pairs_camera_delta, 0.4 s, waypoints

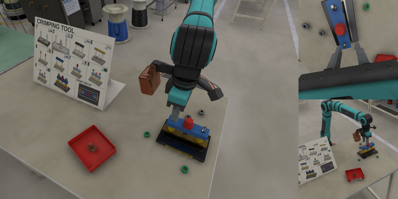R 88 40 524, -3 69 72, -43 64 -63, 36. Base. Camera 564, 3 -69 -73

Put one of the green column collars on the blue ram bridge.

position x=-82 y=+29 z=+48 rotation rx=+0.0 ry=-0.1 rz=+0.1 | base forward=+0 left=+0 turn_left=+0.0
